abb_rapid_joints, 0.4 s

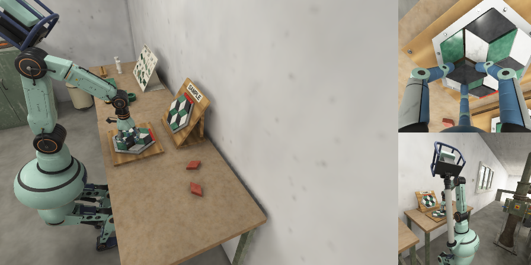R joints 10 -6 125 3 50 -41, 318 -54 71, 0 0 -100, 87 50 0, 48, tips 0 -31 146, 27 16 146, -30 17 147. Torso joints 151. Base. Camera 283 -1029 871, 33 70 -63, 92 -40 3
MoveAbsJ [9.7,-6.2,125.3,2.6,49.6,-41.1], vmax, fine, tool0;
g_MoveTo 48.5;
Set_thumb [0.0,-30.8,145.9];
Set_index [27.2,16.1,146.4];
Set_middle [-29.9,16.9,146.7];
Set_torso [150.6];
Set_base [0.0,0.0,0.0];

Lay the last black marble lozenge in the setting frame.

MoveAbsJ [9.5,-5.0,126.4,2.0,47.2,-41.3], vmax, fine, tool0;
g_MoveTo 33.5;
Set_thumb [0.0,-22.4,143.2];
Set_index [12.8,11.0,141.4];
Set_middle [-13.7,8.9,141.2];
Set_base [0.0,-0.1,0.0];
